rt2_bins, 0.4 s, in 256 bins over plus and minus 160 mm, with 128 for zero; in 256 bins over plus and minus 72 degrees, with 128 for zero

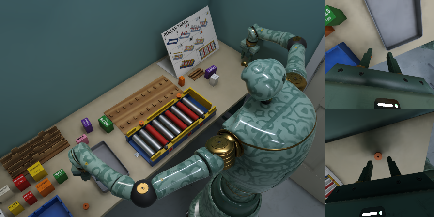R 467 -582 908, 1 0 -100, -100 1 -1, 42. L 423 615 975, 0 -1 -100, -66 -75 1, 42. Base. Camera -160 758 2134, 44 -43 -79, -68 -73 1

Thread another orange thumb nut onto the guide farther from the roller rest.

0 128 128 128 128 128 128 158 120 156 128 128 128 157 157 128 128 128
